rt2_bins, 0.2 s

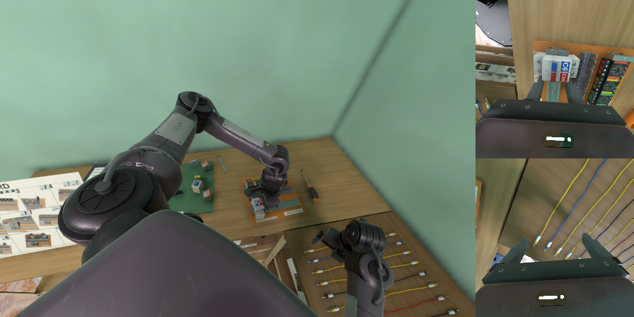R 432 -102 59, 0 0 -100, 0 -100 0, 110. L 425 182 59, 0 0 -100, 58 82 0, 43. Base. Head 43 48. Camera 113 55 713, 49 46 -75, 68 -73 0

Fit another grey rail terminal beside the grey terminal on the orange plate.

0 128 128 128 128 128 128 0 129 130 150 128 128 126 156 128 128 128 128 128
